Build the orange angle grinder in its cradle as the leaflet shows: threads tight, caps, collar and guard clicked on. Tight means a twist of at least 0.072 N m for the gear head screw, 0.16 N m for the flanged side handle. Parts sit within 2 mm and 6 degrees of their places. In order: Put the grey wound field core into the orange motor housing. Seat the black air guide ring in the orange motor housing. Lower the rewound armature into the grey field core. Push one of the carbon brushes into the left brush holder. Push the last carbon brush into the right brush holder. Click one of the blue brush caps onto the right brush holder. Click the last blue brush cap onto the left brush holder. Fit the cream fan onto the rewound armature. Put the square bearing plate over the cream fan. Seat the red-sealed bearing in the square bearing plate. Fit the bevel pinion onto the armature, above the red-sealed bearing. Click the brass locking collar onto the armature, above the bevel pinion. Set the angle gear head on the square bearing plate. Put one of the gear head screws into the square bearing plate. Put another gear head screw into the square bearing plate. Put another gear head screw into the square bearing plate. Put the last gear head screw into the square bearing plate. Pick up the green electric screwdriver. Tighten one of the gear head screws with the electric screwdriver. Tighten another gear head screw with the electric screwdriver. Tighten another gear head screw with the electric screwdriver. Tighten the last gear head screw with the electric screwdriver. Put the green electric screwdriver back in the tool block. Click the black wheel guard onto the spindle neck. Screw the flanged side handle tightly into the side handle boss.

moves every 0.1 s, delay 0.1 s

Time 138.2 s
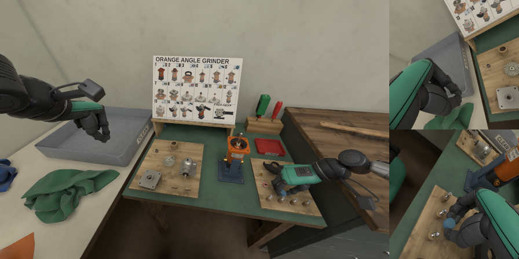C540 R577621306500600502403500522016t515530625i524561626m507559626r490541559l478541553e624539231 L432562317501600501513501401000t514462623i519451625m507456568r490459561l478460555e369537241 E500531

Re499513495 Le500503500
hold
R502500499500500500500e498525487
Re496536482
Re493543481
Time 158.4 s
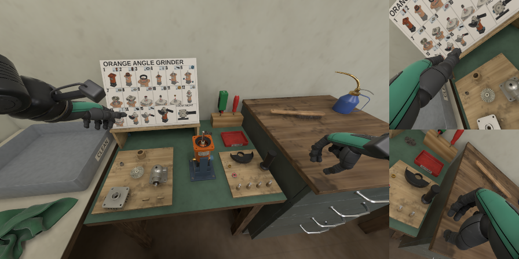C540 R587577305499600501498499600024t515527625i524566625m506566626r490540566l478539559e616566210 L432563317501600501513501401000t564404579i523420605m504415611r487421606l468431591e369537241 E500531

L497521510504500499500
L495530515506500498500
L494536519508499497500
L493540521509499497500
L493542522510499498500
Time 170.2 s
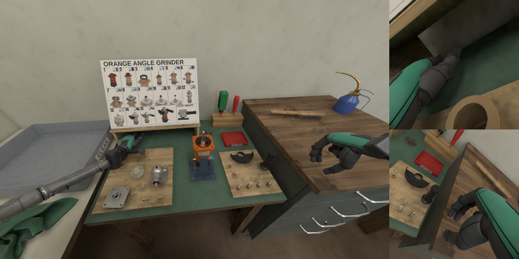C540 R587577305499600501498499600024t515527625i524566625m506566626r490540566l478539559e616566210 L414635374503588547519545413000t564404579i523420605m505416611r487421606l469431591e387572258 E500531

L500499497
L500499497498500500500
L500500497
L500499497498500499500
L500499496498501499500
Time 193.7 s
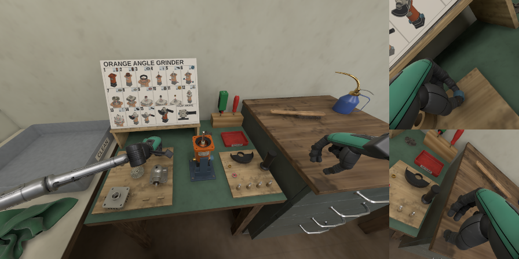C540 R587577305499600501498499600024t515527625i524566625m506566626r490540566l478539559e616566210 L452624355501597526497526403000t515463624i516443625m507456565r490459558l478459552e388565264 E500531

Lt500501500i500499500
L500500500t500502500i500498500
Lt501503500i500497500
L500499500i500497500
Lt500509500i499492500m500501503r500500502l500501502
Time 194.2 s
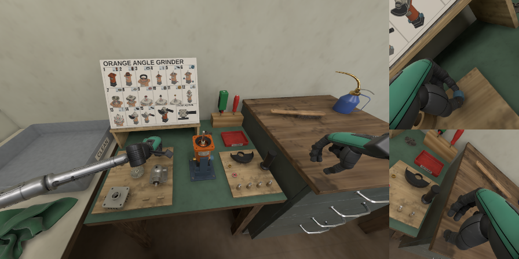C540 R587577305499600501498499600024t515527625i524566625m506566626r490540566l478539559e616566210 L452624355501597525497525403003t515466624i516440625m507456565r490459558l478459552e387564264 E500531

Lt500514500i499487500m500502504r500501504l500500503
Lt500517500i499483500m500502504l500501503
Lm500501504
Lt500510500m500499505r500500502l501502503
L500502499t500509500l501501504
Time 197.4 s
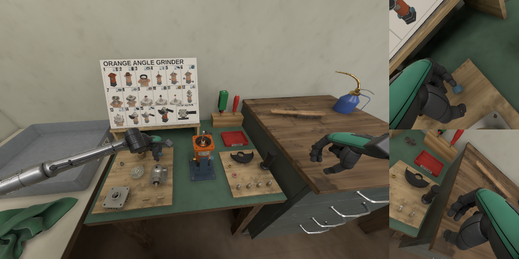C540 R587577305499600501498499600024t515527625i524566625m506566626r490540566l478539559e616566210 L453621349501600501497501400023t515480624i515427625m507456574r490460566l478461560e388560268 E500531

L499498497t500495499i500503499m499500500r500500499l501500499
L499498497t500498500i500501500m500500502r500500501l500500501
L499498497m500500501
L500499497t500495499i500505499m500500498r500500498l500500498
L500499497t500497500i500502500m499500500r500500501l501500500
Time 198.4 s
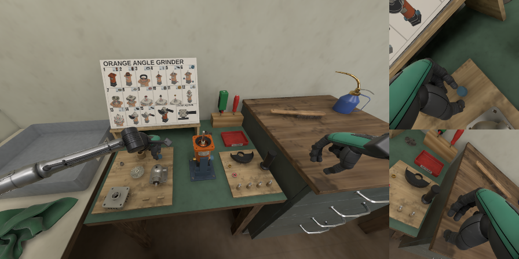C540 R587577305499600501498499600024t515527625i524566625m506566626r490540566l478539559e616566210 L452617347501600501497501400012t515472624i516434625m506457574r490460566l479461559e387559267 E500531

L500486506m500500501r500500501l500500501
L500492504t500503501r500500501l500500501
L500497501t500501500
hold
hold
hold
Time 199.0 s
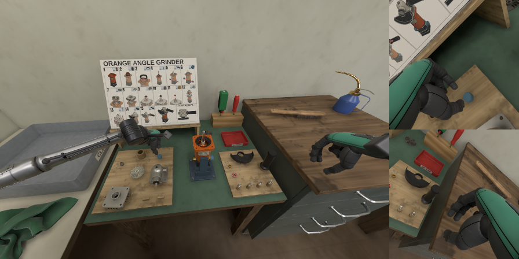C540 R587577305499600501498499600024t515527625i524566625m506566626r490540566l478539559e616566210 L452613349501600501497501400011t515472624i515434625m506457575r490460566l479461560e387558268 E500531

Lt500504501i500495501m499500503
Lt500516502i501487502m499495522
Lt500526501i503474501m498472543
Lt500533498i507469499m497450544
Lt500525497i506476497m498445525
Li505488497m503470506
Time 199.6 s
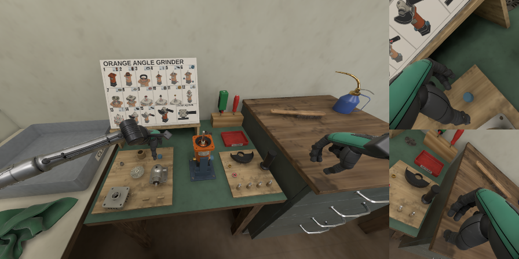C540 R587577305499600501498499600024t515527625i524566625m506566626r490540566l478539559e616566210 L452613349501600501497501400077t515503625i520402626m503419624r490460566l479461560e387558268 E500531

Lt500506498i503495498m503485499
Lm502493500
hold
hold
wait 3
L500496501501494500500
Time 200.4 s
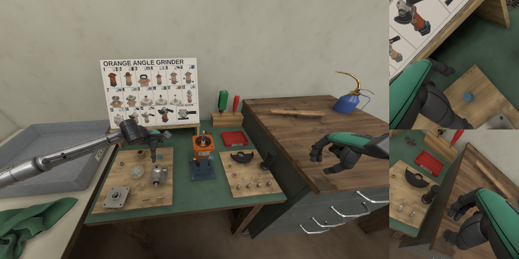C540 R587577305499600501498499600024t515527625i524566625m506566626r490540566l478539559e616566210 L452613349501600501497501400096t515513623i524398626m506393626r490460566l479461560e387558268 E500531

L500494501502489500500t500491502i500501500m500503500
L501498500502487501500t500485502i500506500m500509500
L501504500501486501500t500483501i500508499m500511499
L501511500501486500500t500488500i500506499m500511500
L500517500501487500500t500489500i500508499m500512500e509507505
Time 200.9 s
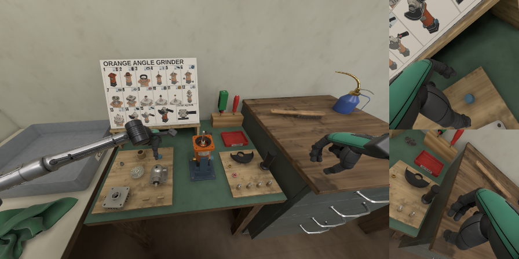C540 R587577305499600501498499600024t515527625i524566625m506566626r490540566l478539559e616566210 L452612350500600503515503401080t515499625i523406626m506402625r490460566l479461560e390560270 E500531

L500517500501491500500t500487500i500511500m500512500
L500513500501495500500t500485500i500511500m500512500
L500508499i500512500m500512500
Lt500498500i500512500m501512500
Lt500499500i500505500m501505500
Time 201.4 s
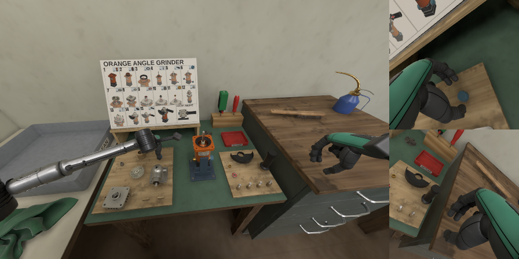C540 R587577305499600501498499600024t515527625i524566625m506566626r490540566l478539559e616566210 L452620350500600504529504404043t515479624i523421626m506421625r490460566l479461560e393563271 E500531

Lt500502500
Lt501496499i500502499m500501499r500500499l500500499
Lt500499500i500503500m500503500r499500500l501500500
Lt500498500i500501500m500501500r500500499
L499499500t500494500i500503500m500503500r500500498l500500498
Lt500499500i500501500m500501500r501500500l500500501
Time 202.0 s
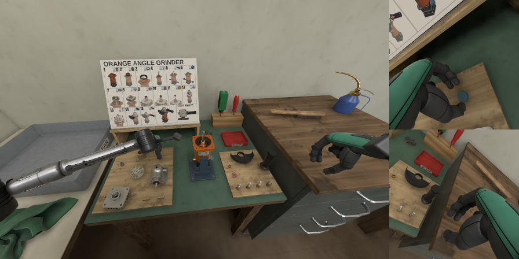C540 R587577305499600501498499600024t515527625i524566625m506566626r490540566l478539559e616566210 L452620350500600504529504404034t515478624i523429625m507428625r490460566l479461559e393563271 E500531

Lt500501500r500500501l500500501
hold
hold
L500501500
L500503500
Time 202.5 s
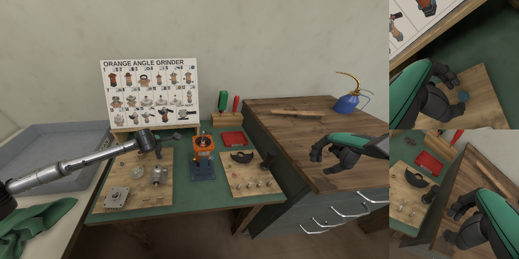C540 R587577305499600501498499600024t515527625i524566625m506566626r490540566l478539559e616566210 L452620350500600504529504404032t515477624i523430625m507429625r490460566l479461560e393563271 E500531

L500505500
L500505500
L501505500
L501505499
L500505499
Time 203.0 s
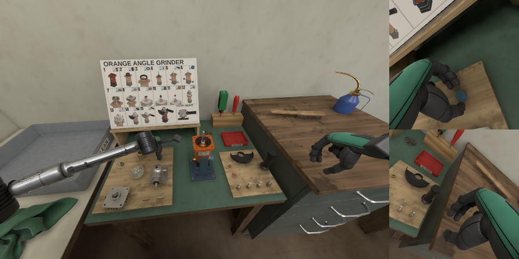C540 R587577305499600501498499600024t515527625i524566625m506566626r490540566l478539559e616566210 L452622350500600504529504404032t515477624i523430625m507429625r490460566l479461560e393564271 E500531

L500505500
L500505500
L500504500
L500503500
L500502500
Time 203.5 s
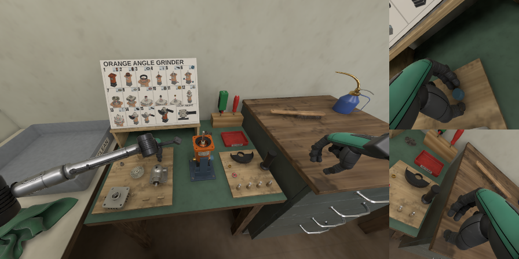C540 R587577305499600501498499600024t515527625i524566625m506566626r490540566l478539559e616566210 L452625350500600504529504404032t515477624i523430625m507429625r490460566l479461560e394565271 E500531

hold
L500500500
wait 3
Lt500501500
hold
Lt500496500i500505500m500505500
hold
Li500505500m500505500
Lt500496500i500505500m500505500
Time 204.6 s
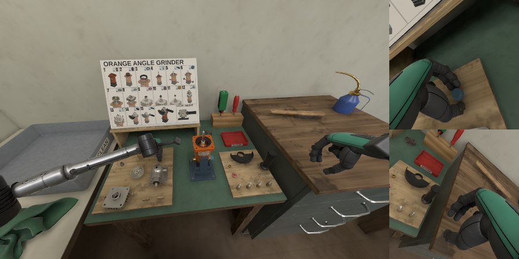C540 R587577305499600501498499600024t515527625i524566625m506566626r490540566l478539559e616566210 L452625350500600504529504404026t515475624i523434625m507433625r490460566l479461560e394565271 E500531

Lt500496500i500505500m500505500
Lt500496500i500505500m500505500
Lt500499500i500505500m500505500
Lt500498500i500501500m500501500
Lt501493499i500502499m499502499r500500498l500500498
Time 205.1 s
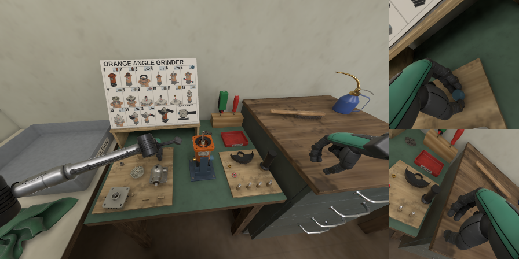C540 R587577305499600501498499600024t515527625i524566625m506566626r490540566l478539559e616566210 L452625350500600504529504404017t515472625i524440626m507439626r490460566l479461560e394565271 E500531

Lt501491498r500500497l501500497
Lt501490498i499504499m500504499r500500497
Li499505499m500505498r500500497l501499497
Lt500493498r500500497
Lr500500497l500500498
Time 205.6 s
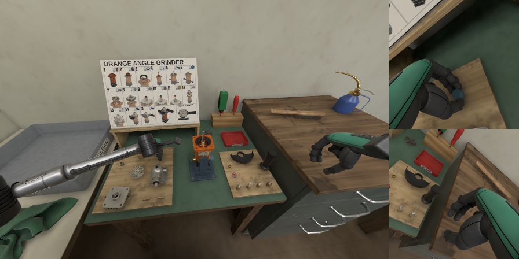C540 R587577305499600501498499600024t515527625i524566625m506566626r490540566l478539559e616566210 L452625350500600504529504404015t515470624i524440626m506440626r490460562l479461556e394565271 E500531

Lt500492498r500500497l500500498
hold
L500499499
L500497499t501492498r500499499l500499499
L500494500
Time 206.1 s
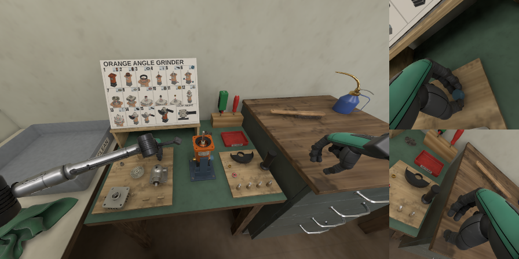C540 R587577305499600501498499600024t515527625i524566625m506566626r490540566l478539559e616566210 L452625350500600504529504404015t515470624i524440626m506440625r490460559l479460553e394565271 E500531

L500492500
L500493500r500499499
L500496500
hold
hold
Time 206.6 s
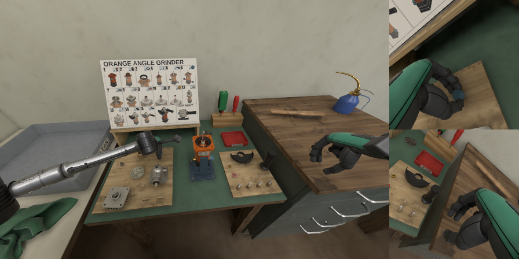C540 R587577305499600501498499600024t515527625i524566625m506566626r490540566l478539559e616566210 L452622350500600504529504404015t515470624i524440626m506440625r490459558l478459553e393564271 E500531

L500492500500499499500
L501485499500497498500
L502486498499493495500
L504490497499490491500
L506491496499486487500
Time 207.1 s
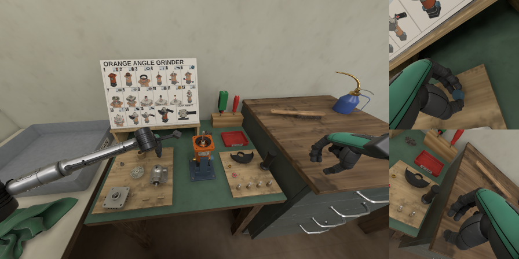C540 R587577305499600501498499600024t515527625i524566625m506566626r490540566l478539559e616566210 L453618350503600504534503406015t515470624i524440626m506440625r490458557l478459553e393564271 E500531

L506490495499483485500
L508489494498481483500
L510490493497480482500e500503499
L512491492495480481500e501503499
L513492492493480480500e502505499
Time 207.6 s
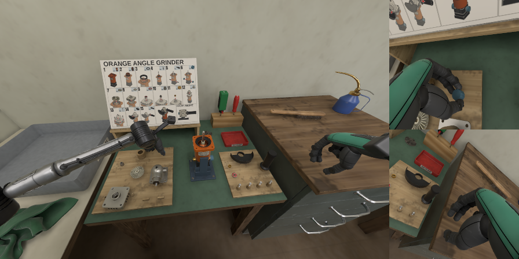C540 R587577305499600501498499600024t515527625i524566625m506566626r490540566l478539559e616566210 L458612347530595507560486421015t515470624i524440626m506440625r490458557l478459553e393565270 E500531

L514493491492480480500
L514495491491481481500
L515495491489482480500
L514496492488483480500
L514497491487484480500
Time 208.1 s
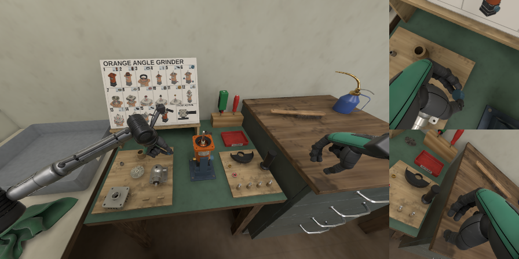C540 R587577305499600501498499600024t515527625i524566625m506566626r490540566l478539559e616566210 L467608342560579510573451452015t515470624i524440626m506440625r490458557l478459553e394569269 E500531

L515497491486485479500
L516498491485486479500
L515500492484488480500t503492498i499505498m500503499r499499500e503508495
L515502492483489480500
L515503492483490480500
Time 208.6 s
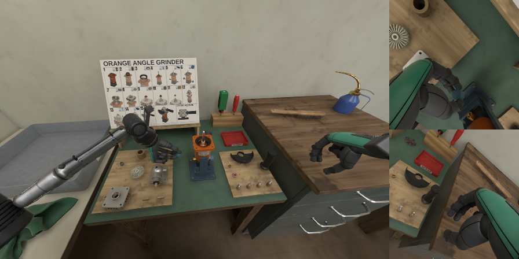C540 R587577305499600501498499600024t515527625i524566625m506566626r490540566l478539559e616566210 L476606338583554512556418488015t515470624i524440626m506440625r490458557l478459553e396575266 E500531

L514505493484492481500
L512506495485494483500
L511505496487495485500
L509505496490496488500t500492498
L507508497494498493500
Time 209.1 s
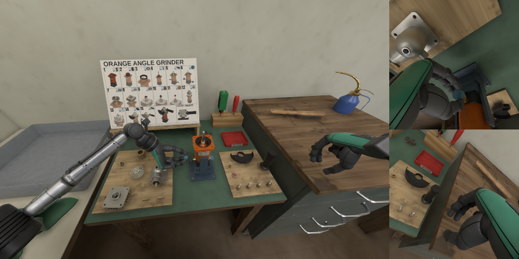C540 R587577305499600501498499600024t515527625i524566625m506566626r490540566l478539559e616566210 L483608335595528514525405521015t516470624i524440625m506440625r490458558l478459553e399581263 E500531

L505511499497499497500
L504508499
hold
L500500500
hold
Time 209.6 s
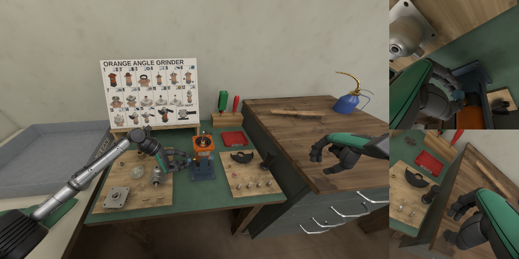C540 R587577305499600501498499600024t515527625i524566625m506566626r490540566l478539559e616566210 L486611334596522515518405527015t515470624i524440625m506440625r490458558l478459553e401584262 E500531

L500499500500500499500
L500499500500501498500
L501500500500502498500
L501500500500502498500
L501500500500502498500
L500500500500502498500
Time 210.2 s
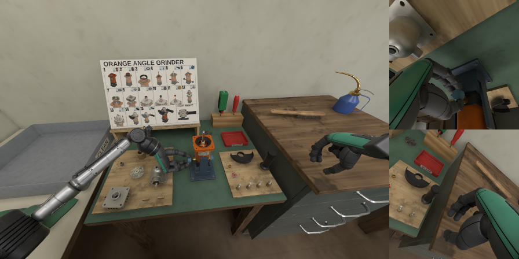C540 R587577305499600501498499600024t515527625i524566625m506566626r490540566l478539559e616566210 L486611334597519512515405527015t515470624i524440625m506440625r490458558l478459553e402584262 E500531

L500500500500502498500
hold
L501500500500500499500
hold
hold
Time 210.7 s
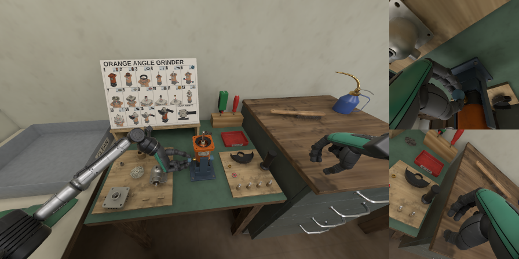C540 R587577305499600501498499600024t515527625i524566625m506566626r490540566l478539559e616566210 L487611334598517510514404526015t515470624i524440625m506440625r490458558l478459553e402584262 E500531

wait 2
L501500499500501499500
L501500500500501498500
L501500500500500498500
L501500500500500498500
L502500500500500498500
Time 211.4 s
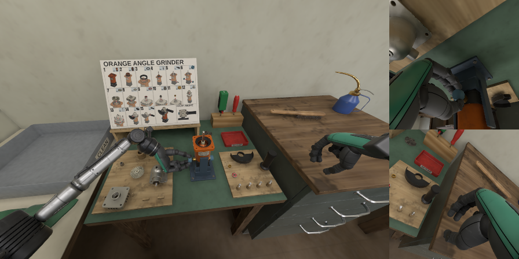C540 R587577305499600501498499600024t515527625i524566625m506566626r490540566l478539559e616566210 L487611334598514510511404526015t515470624i524440625m506440625r490458558l478459553e403585262 E500531

L501500500501500498500
L501500500501500498500
L501500500500500498500
L501500500500500498500
L501500500500500498500
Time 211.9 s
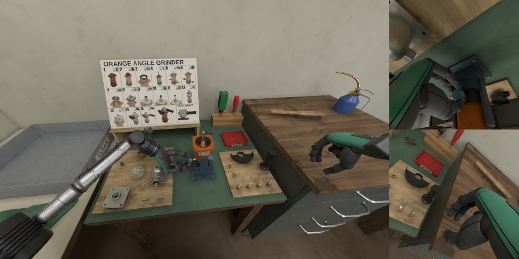C540 R587577305499600501498499600024t515527625i524566625m506566626r490540566l478539559e616566210 L488611334599511510508404526015t515470624i524440625m506440625r490458558l478459553e403586261 E500531

L501500499500500498500
L501500499500500498500
L501501500500500498500
L501501501500500498500
L501500500500500498500
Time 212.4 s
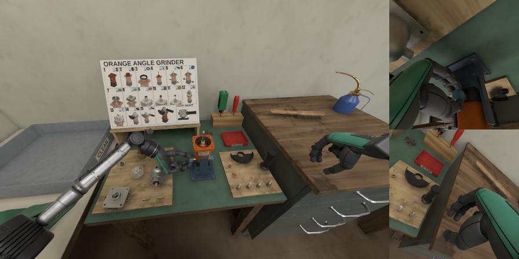C540 R587577305499600501498499600024t515527625i524566625m506566626r490540566l478539559e616566210 L489612334599507510504403525015t515470624i524440625m506440625r490458558l478459553e404587260 E500531

L501500500501500498500
L501500500501500498500
L501500500
L502500500500500499500
L502500500
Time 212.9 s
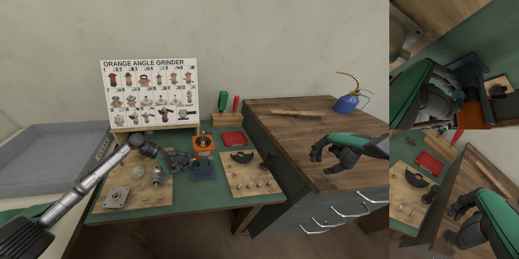C540 R587577305499600501498499600024t515527625i524566625m506566626r490540566l478539559e616566210 L489612334599504510501403525015t515470624i524440625m506440625r490458558l478459553e404587260 E500531

L502500500
hold
hold
hold
Lt502487497i499507498m500506498
Lt503481494i498510497m500509496
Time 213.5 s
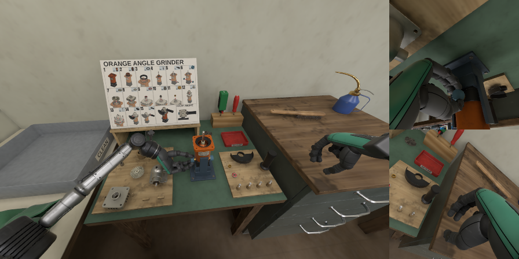C540 R587577305499600501498499600024t515527625i524566625m506566626r490540566l478539559e616566210 L490612334599503510501403525015t515470624i524440625m506440625r490458558l478459553e405588260 E500531

Lr500499499l500499499
Lt503481494i498511496m499509496
L501500499r500499499l500499499
Lr500500499
L502500500
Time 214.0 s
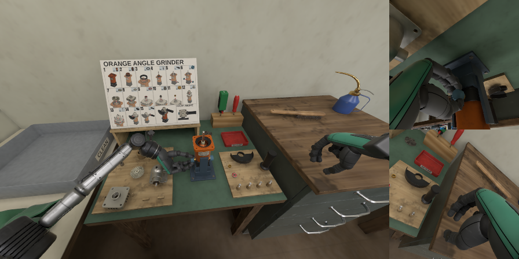C540 R587577305499600501498499600024t515527625i524566625m506566626r490540566l478539559e616566210 L490612334599503510501403525013t515470624i524441625m506441625r490457557l478458552e405588260 E500531

hold
L503499500
L503499500
L503500500
hold
hold
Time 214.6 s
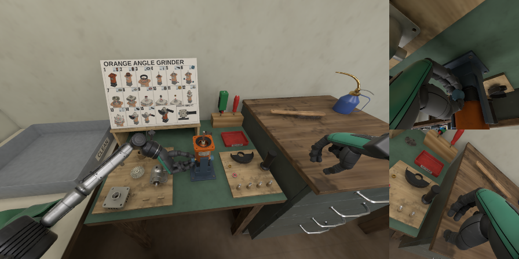C540 R587577305499600501498499600024t515527625i524566625m506566626r490540566l478539559e616566210 L491612335599503510501403525013t515470624i524441625m506441625r490457556l478458551e405588260 E500531

L500500500
hold
hold
hold
L500500500
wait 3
Lt501486496i498507498m500506498
Lt500496499i499502499m500502499
Lt500501500i500499500m500499500
Lt500501500m500499500
Lt501501500i500498500m500498500
Lt501502500i500498500m500498500
Lt501503500i500497500m500496500
Lt500502500m500497500
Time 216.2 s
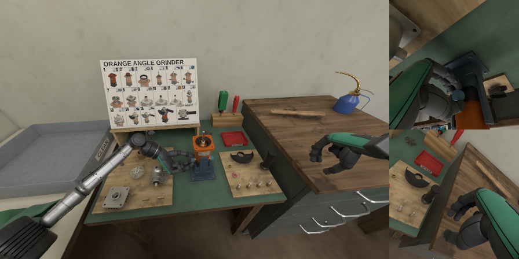C540 R587577305499600501498499600024t515527625i524566625m506566626r490540566l478539559e616566210 L490612335599503510501403525019t515473625i524439625m506439625r490457556l478458551e405588260 E500531

Lt500499500i500497500m500497500r500500503l500501501
Lr500500504l501503503
Li500498500r500501503l500501503
Lt499499500r500502506l501501505
hold
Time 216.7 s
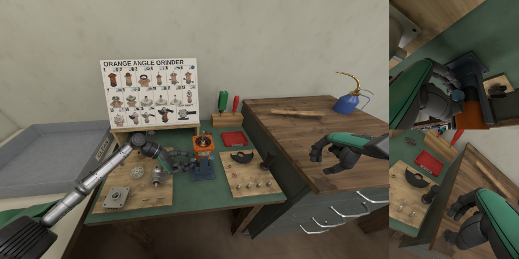C540 R587577305499600501498499600024t515527625i524566625m506566626r490540566l478539559e616566210 L490612335599503510501403525023t516473625i524435625m506435625r490457560l478460554e405588260 E500531

L498498500500500503500r500500503l501501504
L496497499499500506500r500500502l500500502
L495497499499500508500
L494496500499500510500l500500501
L494489500499500512500r500501501
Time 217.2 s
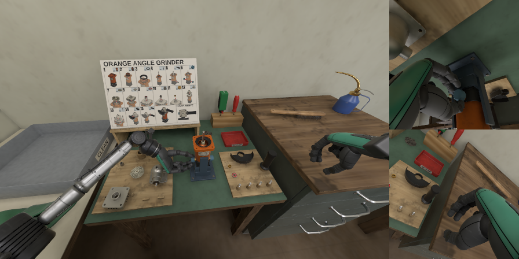C540 R587577305499600501498499600024t515527625i524566625m506566626r490540566l478539559e616566210 L489611334599512510510404526023t515473625i524434625m506435625r490459565l478461559e403585262 E500531

L493481500500500514500
L491477500503502515500
L488476502508504516500t500502500i500497500m500497500
L484482504515507517500t500508500i500492500m500491500
L481489505520510516500t500513500i500487500m500486500
